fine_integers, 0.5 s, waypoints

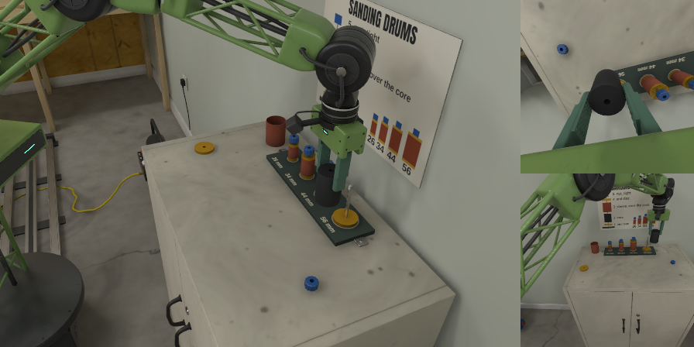R 1073 -133 160, 0 0 -100, -55 83 0, 50. Base. Camera 1049 -810 656, -13 80 -59, 98 17 1
107271,-13263,15955,9048,-30060,-25,4958,0,0,0

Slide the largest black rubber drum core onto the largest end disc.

111797,-7607,17066,9070,-30089,-30,4293,1,-1,2
